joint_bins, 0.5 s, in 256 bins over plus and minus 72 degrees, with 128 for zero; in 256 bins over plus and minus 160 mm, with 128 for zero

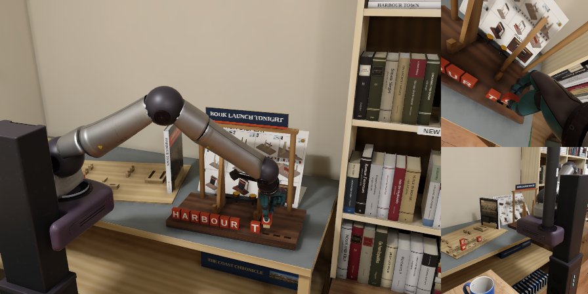R joints 81 62 24 71 22 40 -90, 391 -505 102, 0 0 -100, 100 5 0, 11, tips 15 34 124, 24 59 126, 6 60 125, -10 42 56, -22 41 51. Torso joints 795. Base. Camera -788 -826 802, 86 35 -36, 38 -93 -1

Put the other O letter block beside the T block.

128 130 128 127 128 127 127 0 128 128 128 128 128 127 128 128 128 128 129 128 128 128 128 128 128 128 128
